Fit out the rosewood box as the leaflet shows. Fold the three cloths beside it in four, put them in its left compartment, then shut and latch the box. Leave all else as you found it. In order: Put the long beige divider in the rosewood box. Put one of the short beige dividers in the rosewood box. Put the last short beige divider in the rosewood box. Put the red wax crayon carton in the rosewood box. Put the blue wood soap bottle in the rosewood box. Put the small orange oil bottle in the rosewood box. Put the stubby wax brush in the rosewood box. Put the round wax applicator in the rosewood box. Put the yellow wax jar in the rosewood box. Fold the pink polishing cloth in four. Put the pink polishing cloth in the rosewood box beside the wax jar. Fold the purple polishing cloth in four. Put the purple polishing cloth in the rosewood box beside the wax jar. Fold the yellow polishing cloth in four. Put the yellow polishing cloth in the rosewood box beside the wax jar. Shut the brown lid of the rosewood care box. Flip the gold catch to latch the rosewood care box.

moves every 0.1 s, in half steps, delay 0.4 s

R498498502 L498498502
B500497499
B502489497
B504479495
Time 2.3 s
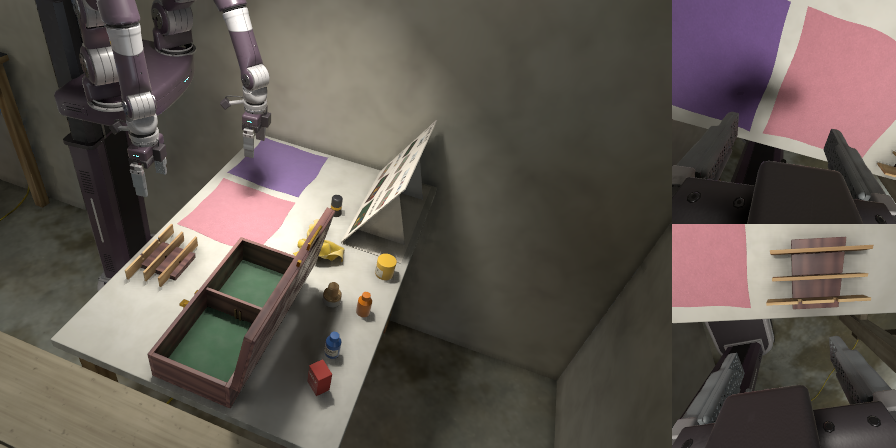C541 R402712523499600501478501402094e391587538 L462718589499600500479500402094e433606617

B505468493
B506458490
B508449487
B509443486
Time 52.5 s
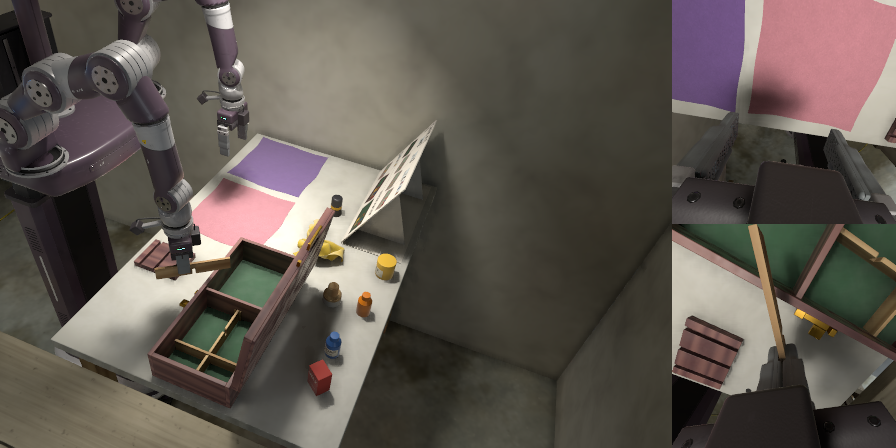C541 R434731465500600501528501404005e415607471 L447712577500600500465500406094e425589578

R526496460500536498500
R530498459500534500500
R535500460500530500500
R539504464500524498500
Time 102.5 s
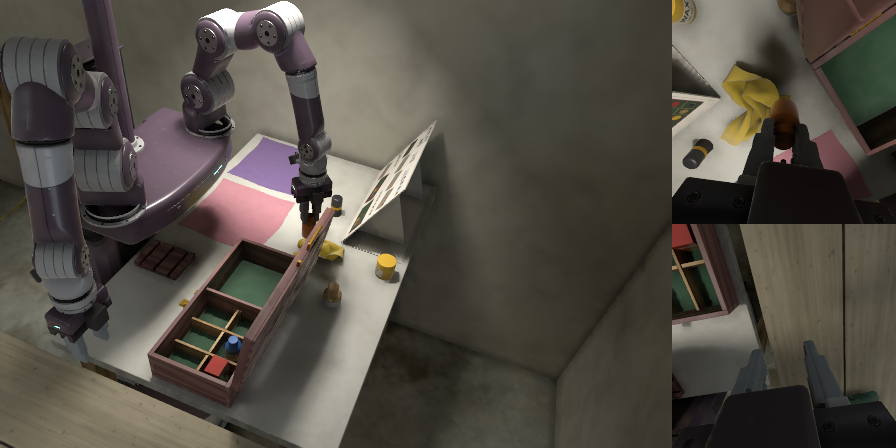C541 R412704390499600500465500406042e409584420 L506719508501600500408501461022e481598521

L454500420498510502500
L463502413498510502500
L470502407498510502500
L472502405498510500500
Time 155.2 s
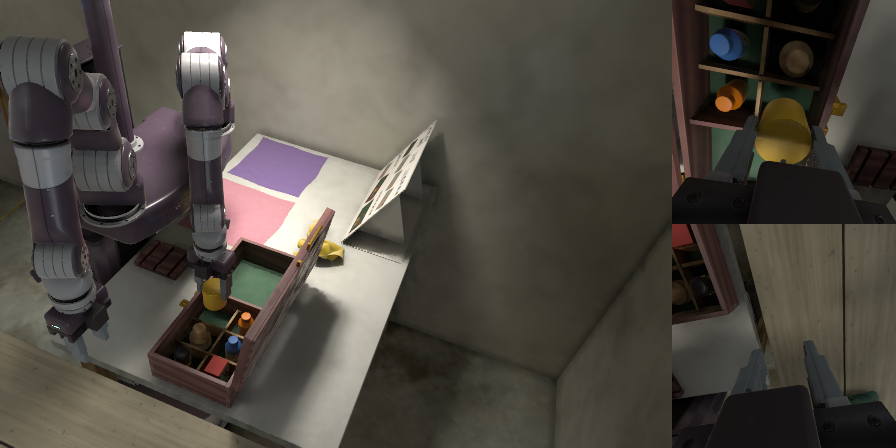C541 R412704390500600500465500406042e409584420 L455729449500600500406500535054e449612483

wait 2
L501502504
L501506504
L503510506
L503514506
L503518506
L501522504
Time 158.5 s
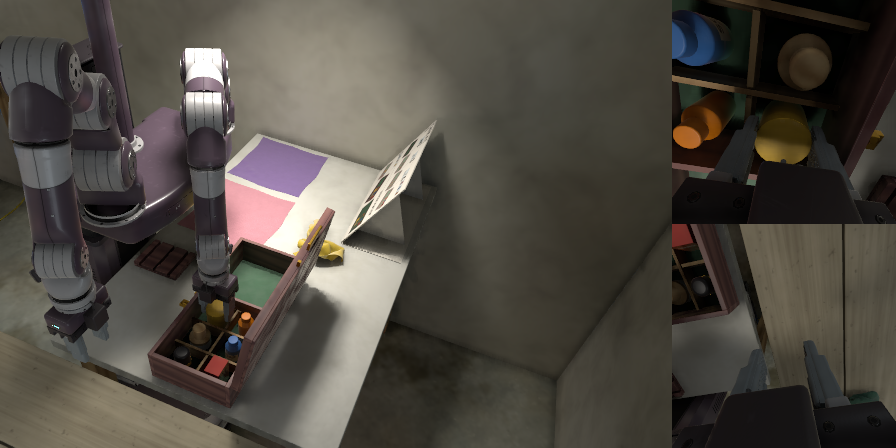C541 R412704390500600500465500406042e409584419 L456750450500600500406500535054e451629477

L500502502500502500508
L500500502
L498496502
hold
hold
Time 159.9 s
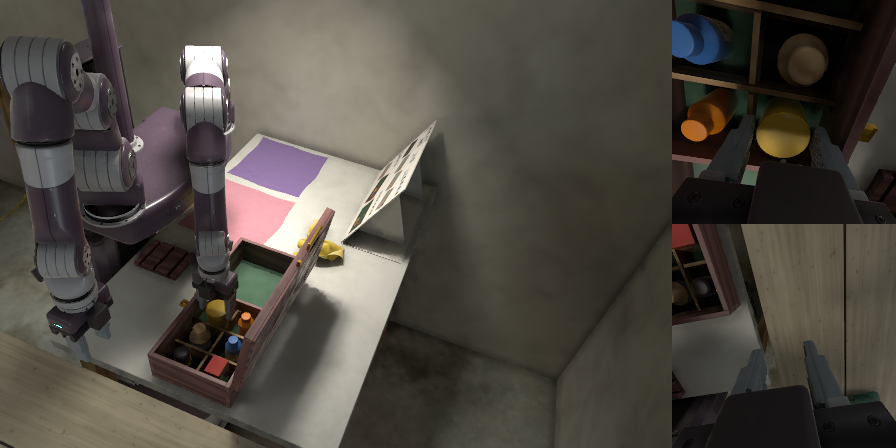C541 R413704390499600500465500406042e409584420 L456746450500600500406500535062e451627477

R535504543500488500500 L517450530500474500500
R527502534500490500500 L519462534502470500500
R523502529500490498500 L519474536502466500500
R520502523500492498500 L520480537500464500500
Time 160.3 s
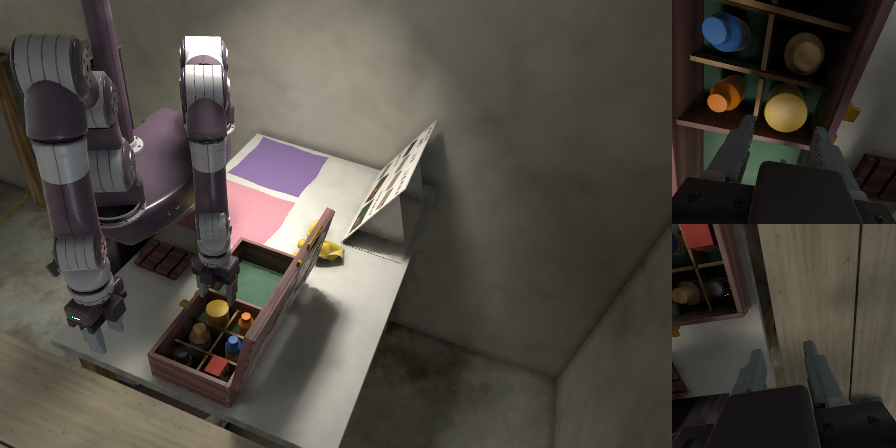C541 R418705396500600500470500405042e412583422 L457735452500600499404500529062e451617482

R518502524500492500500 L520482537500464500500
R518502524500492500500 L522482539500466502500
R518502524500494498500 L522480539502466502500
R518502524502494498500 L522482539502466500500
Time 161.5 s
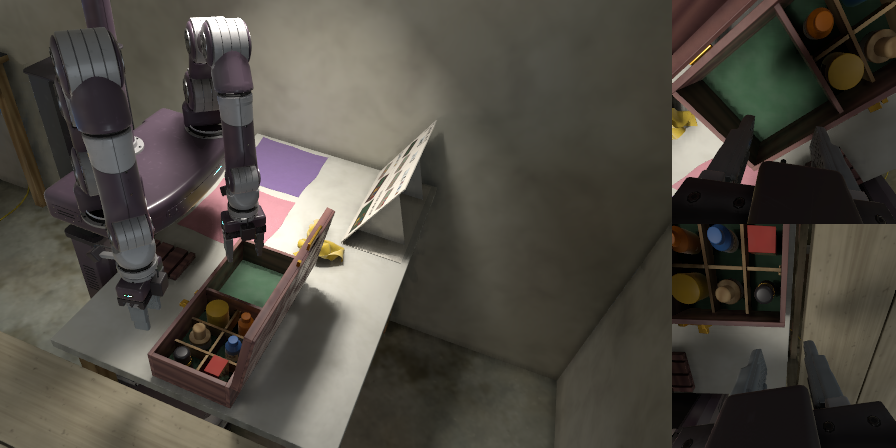C541 R431708412499600500488500401042e421583429 L470720474500600499410499457062e459600498

R518502524500494500500 L522482539502466498500
R518500524500492500500 L520482539502466500500
R515500522500492498500 L519482536500466500500
R515502520502494498500 L519484532500470500500
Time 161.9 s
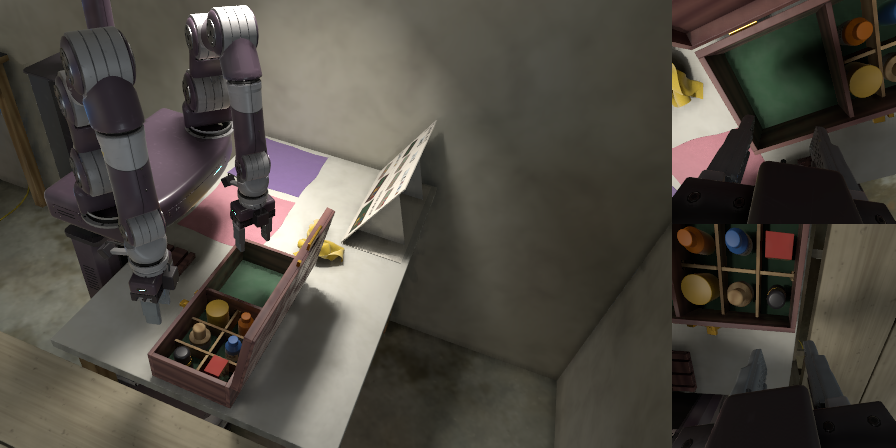C541 R435709416500600500492500400042e424584431 L474717482500600500423499436062e461596504

R511502517 L514488524500478498500
R508500511500498500500 L509492517502486500500
L503496510502492500500
hold
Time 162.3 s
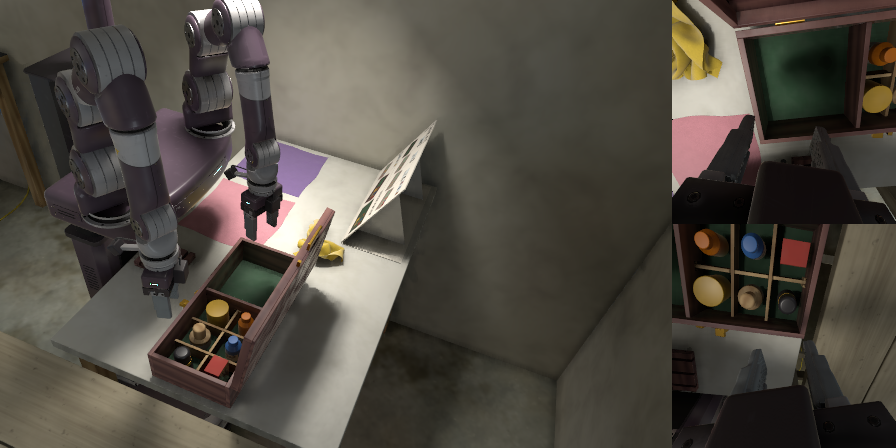C541 R438709420500600499498499400042e427584433 L479713489500600499442499419062e463593510

hold
hold
B497501499
B489503498
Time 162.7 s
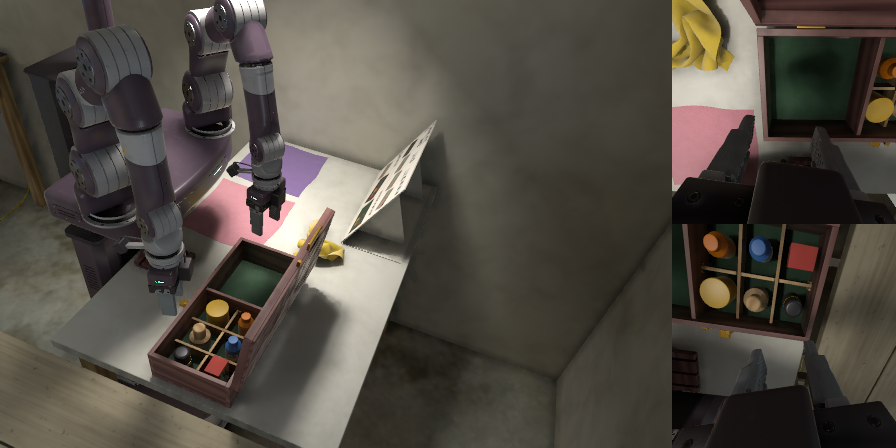C541 R440709422500600500499500400042e429584434 L481712492500600500450500414062e464591513

B478507496
B466511494
B456514492
B447516491
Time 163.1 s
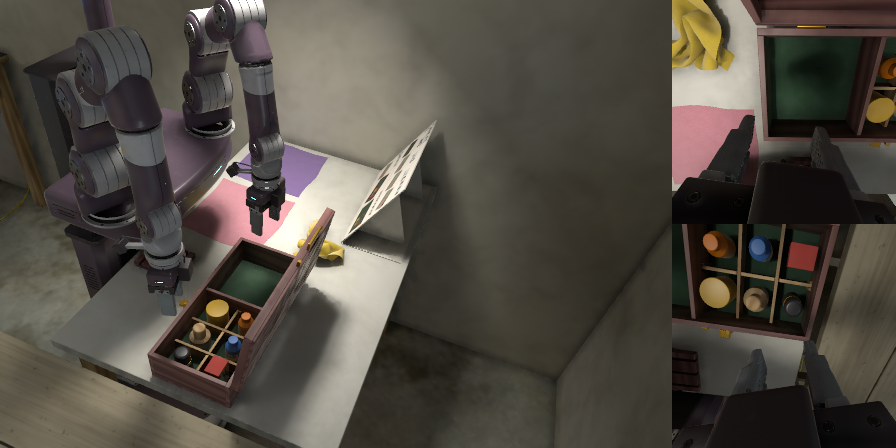C541 R439710422500600500499500400042e428584434 L480712492500600501449500414062e463591513

B441519489
B437520488
B436520488
B438520489
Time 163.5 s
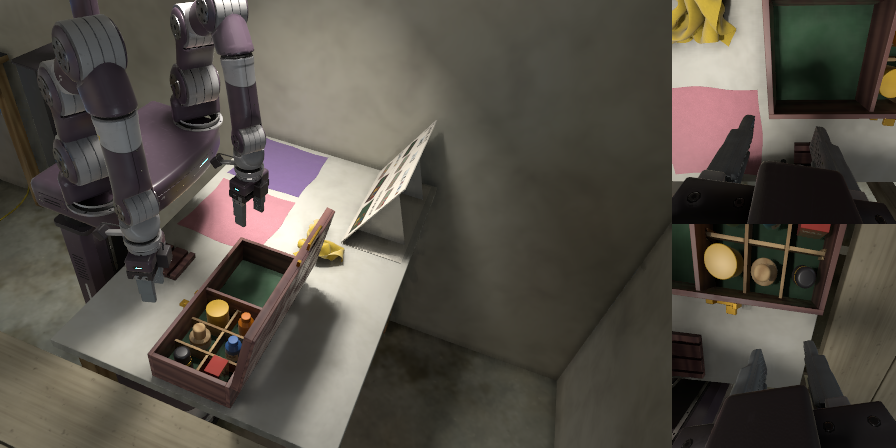C541 R425709432500600500497500400042e416584442 L467712501500600500448500415062e452591521

B441519490
B447517490
B455514492
B466511494
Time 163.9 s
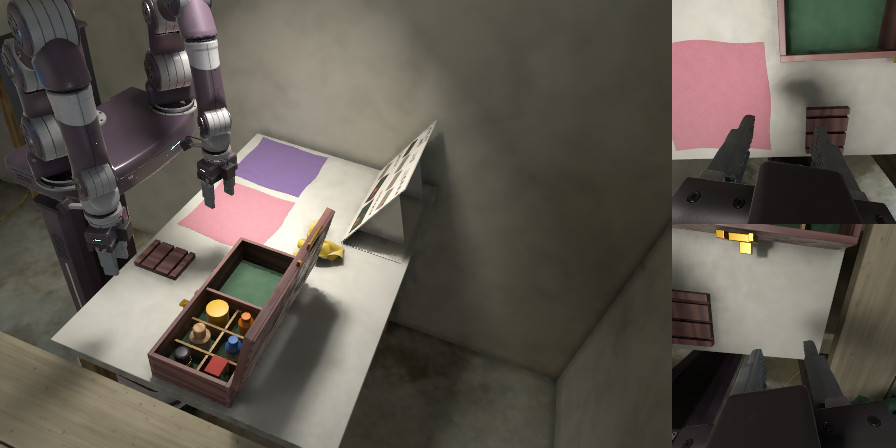C541 R401709448500600500494500400042e393584458 L445712516500600500445500417062e432591536

B477507496
B489504497
B495505495
B494513489
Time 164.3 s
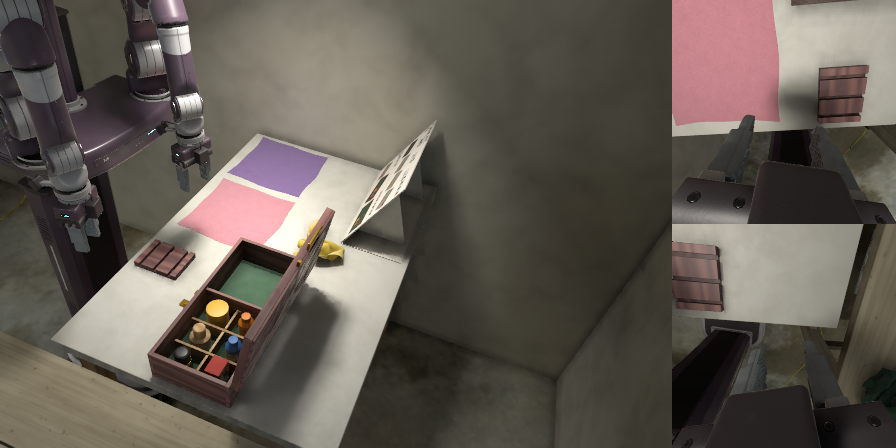C541 R382709463500600499491499400042e374584473 L428712529501600500443500418062e415591550

B488524479
B483536469
B479545461
B476553455
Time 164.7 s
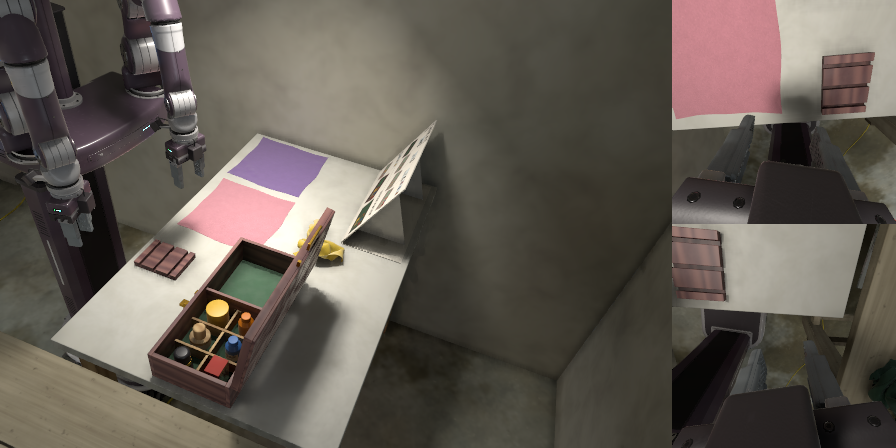C541 R378710465500600500490500401042e368584478 L425712531500600501442501419062e410591554

B474558450
B473560447
B473560447
B473559449
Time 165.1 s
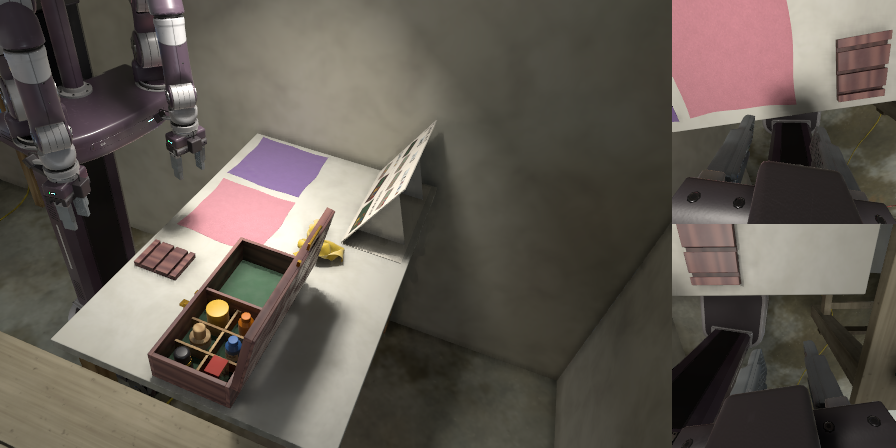C541 R370709482500600500480500402042e362584493 L423712543500600500434500425062e410591565

B475555453
B478548459
B482539466
B486529475
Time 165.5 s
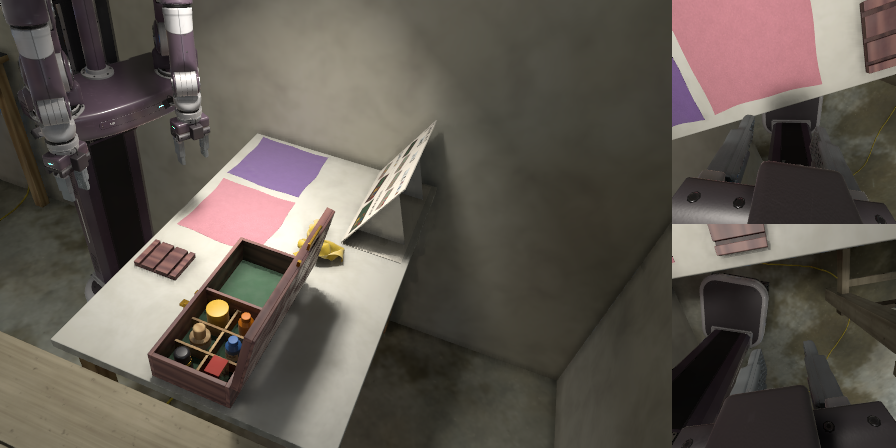C541 R360709507500600500466500406042e354584518 L422712559500600500424500435062e413591583

B492517484
B497507494
hold
hold
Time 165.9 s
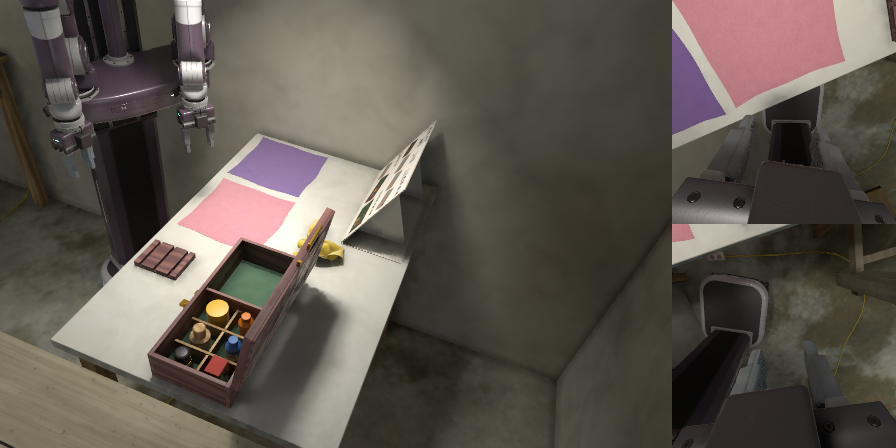C541 R356709528500600499455499411042e351584541 L423712573500600500417500445062e417591598

hold
hold
hold
R501504504e500506500 L501506504e500506500
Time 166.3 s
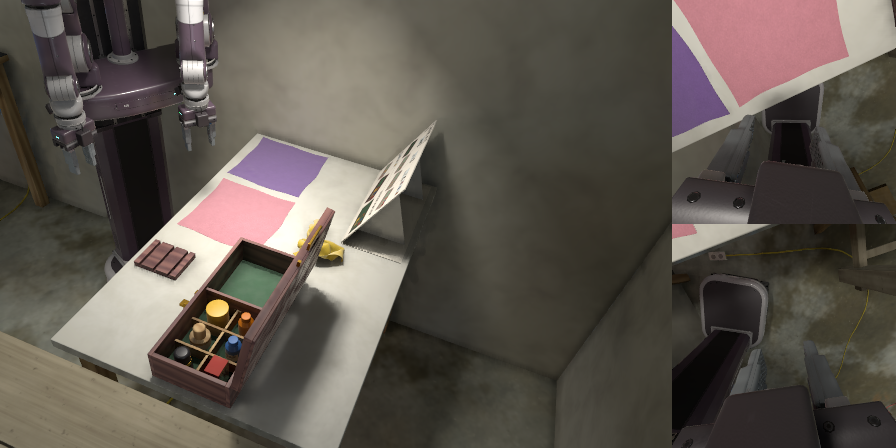C541 R355709530500600500454500411042e351584546 L423712574500600500416500446062e418591601

R500520502e500522500 L500520502e500522500
R500538500e500538498 L500536500e500538498
R500548500e501548496 L500546500e499546496
R500548502e501548496 L500550502e499548496
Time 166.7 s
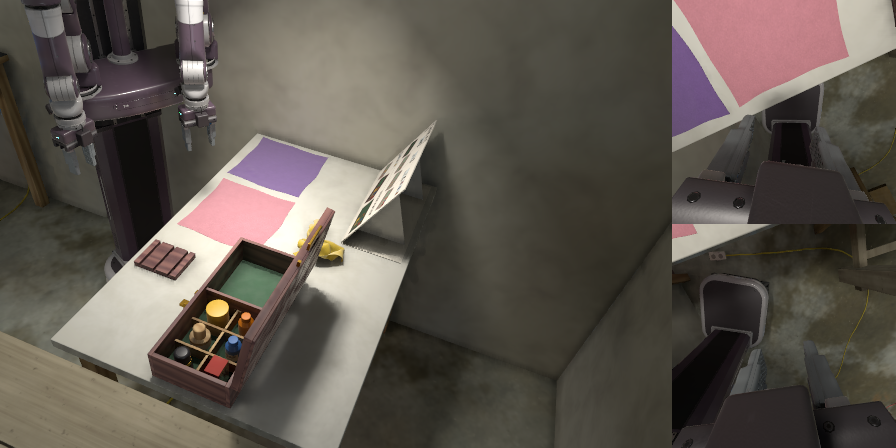C541 R355709531500600500454500411042e351584546 L423712574500600500416500446062e418591601

R500540502e500542502 L500542502e500544502
R500528502e498532510 L500528502e499532508
hold
hold
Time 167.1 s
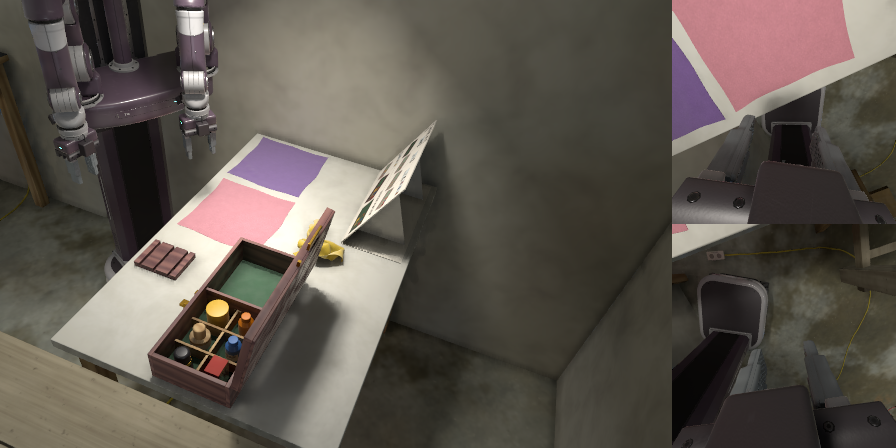C541 R355718530500600500454500411042e351591545 L423720574500600500416501446062e418598600

hold
hold
hold
R511502504500500500495 L509502493500496500493
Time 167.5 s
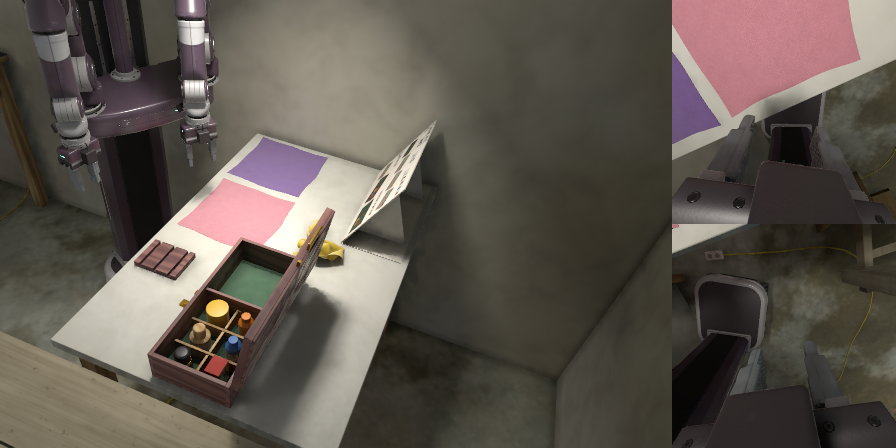C541 R356723530500600500454500411042e351598546 L423725574500600500416500446062e418605601

R526506508500498500500e517508506 L520506483500488500500e505504491
R550512511500496500500e535514503 L537510466500480500493e522516474
R571518512500494500495 L553514450500472500500
R585522516500494498500 L564516438498466500493
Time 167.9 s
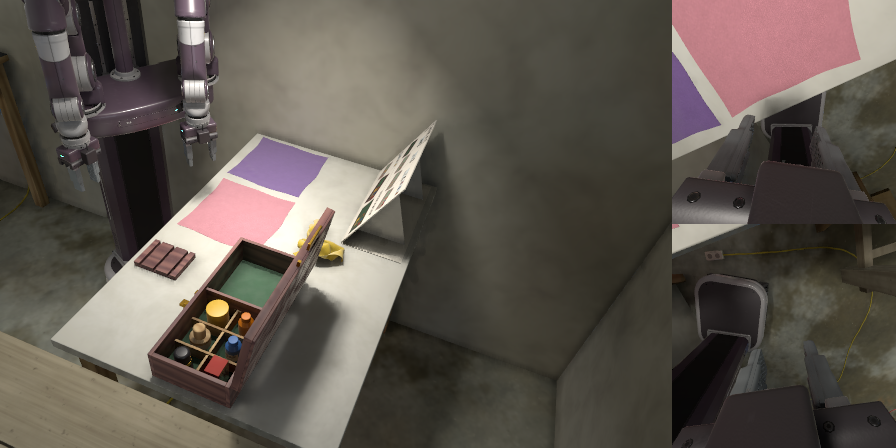C541 R356723530500600500454500411042e351598546 L424725574500600500416500446062e418605601

R591524517500492498500 L569518435498464500500
R594524518502492498500 L569518435498462498493
R592524521502492498500 L567518433500462498500
R592524521500494498500 L567518433500464498500
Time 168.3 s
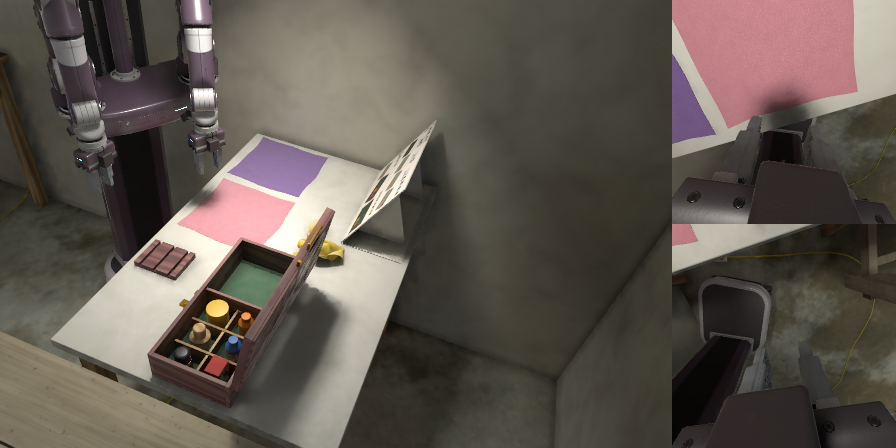C541 R367726532499600500457499410032e358600546 L432728566500600501426500433040e422608596

R590524519500494498500 L567520433498464498500
R584530520502494498500 L565526436498470498500
R576536523502494498500 L559534435498478498500
R566542524 L555544435498486498500
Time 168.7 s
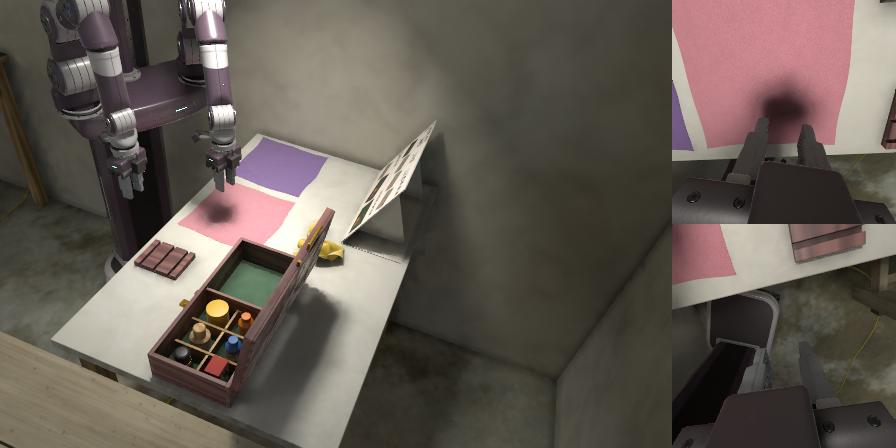C541 R386732535499600500461500408032e372606547 L446732552499600501446501416034e431616588

R558546526 L549552436
R551548527 L544554441
R544546526 L540550445
R533534519 L530538459
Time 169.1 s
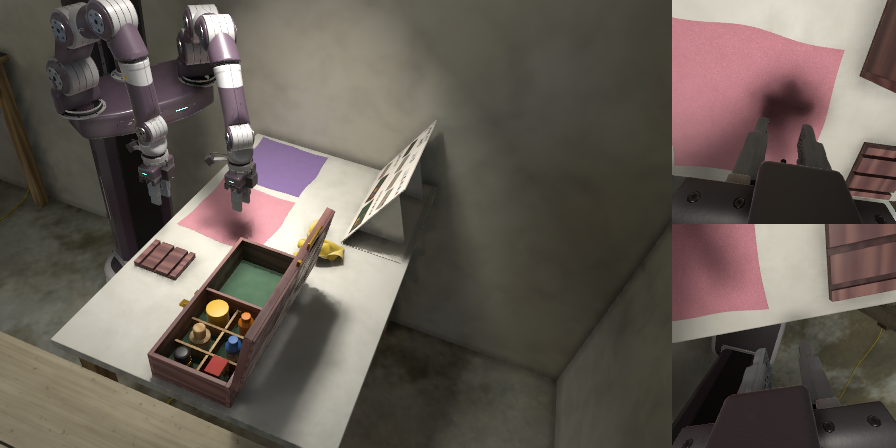C541 R402739539499600500465500406032e385613549 L460738538499600501464501407034e438629581

R522522513 L518524473
R509510509 L506510487
hold
R498498502500500498500
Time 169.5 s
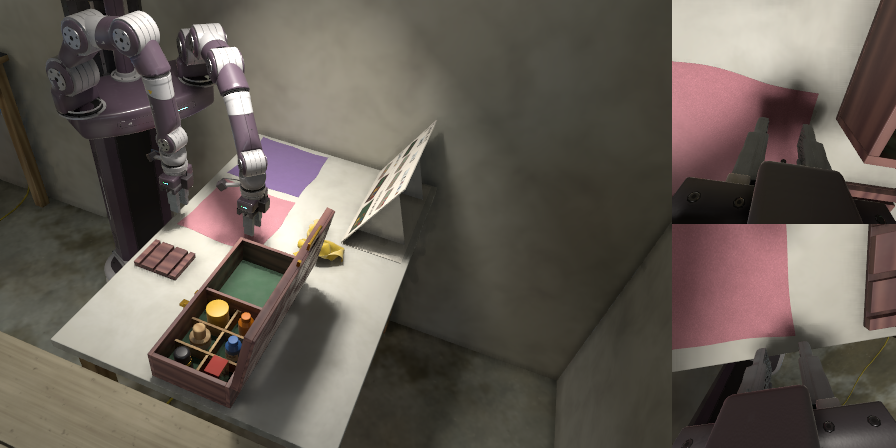C541 R413749544499600500465500406032e396623552 L469749526499600501465501406034e444647574

hold
hold
hold
L500498502
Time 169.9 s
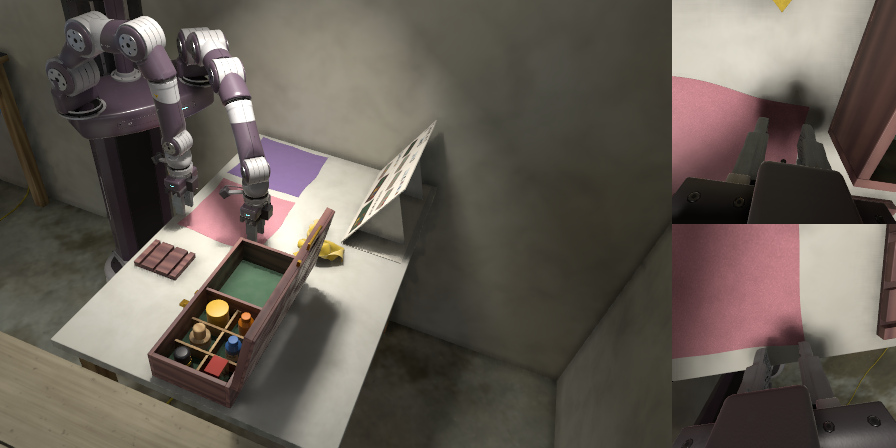C541 R415751545499600500465500406032e398626553 L471751523500600500465500406034e445653573

R498498500
R498498498
hold
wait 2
R498502502 L498502500
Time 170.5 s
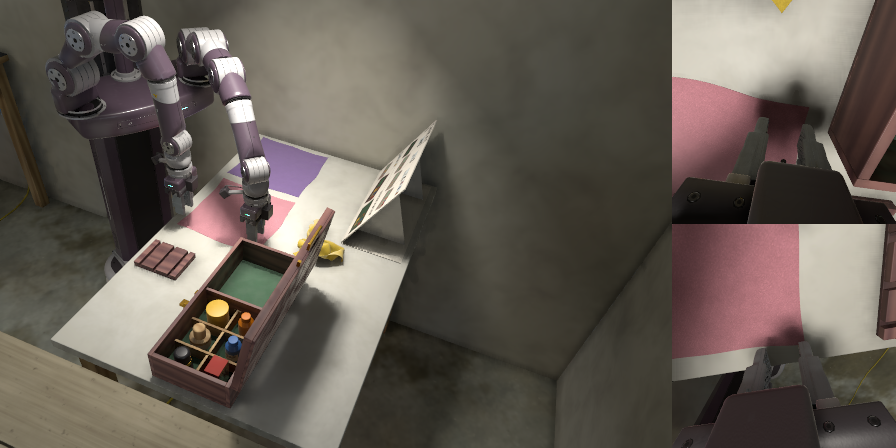C541 R415751545500600500465500406032e398626553 L471751523500600500465500406034e445653573

R498508502 L500506500
R498516500 L500514498
R498520500 L502520498
R498524500 L502524498
R498524500 L502524498
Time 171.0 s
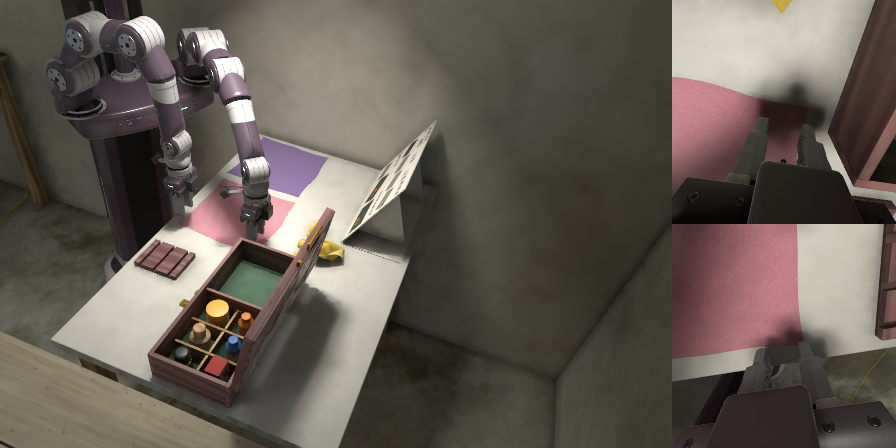C541 R414751545500600500465500406032e398626552 L471751523500600500465500406034e445654573

R498522502 L500522498
R500516502 L500518498
R498514502 L500514500
R498512500 L500512502
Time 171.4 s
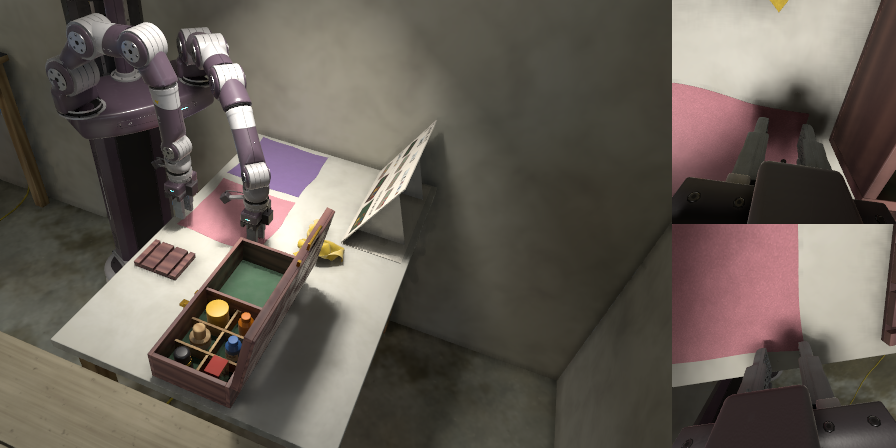C541 R414755545500600500465500406032e400630551 L471755522500600500465500406034e445658572

R498510500 L498508502
R500508500 L498508502500500500497
R500506502 L498510502
R500504502 L498512502
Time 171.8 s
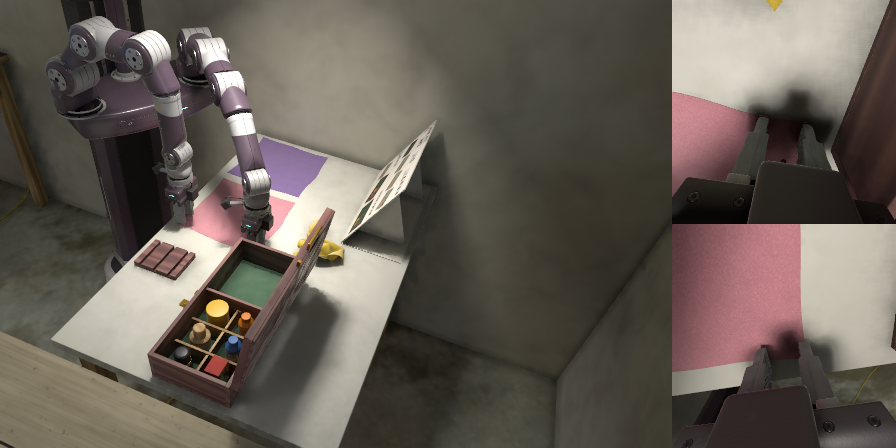C541 R414759545500600500465500406032e401633551 L472760522500600500465500406034e446663572

hold
hold
hold
hold
